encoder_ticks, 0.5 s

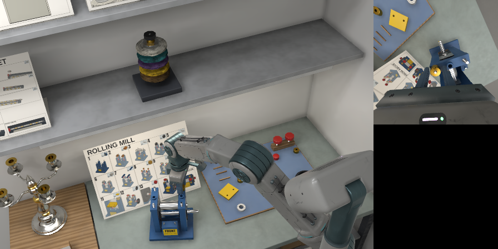R joints -50 38 -23 88 16 57 146, 529 321 179, 1 0 -100, -83 56 0, 33. Torso joints 579. Base. Camera -441 553 1417, 71 -20 -68, -33 -94 -6
1483,2479,1790,3044,2232,2702,3714,33,579,0,0,2048

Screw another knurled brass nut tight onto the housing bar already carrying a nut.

1489,2424,1780,3080,2219,2722,3693,33,579,0,0,2048
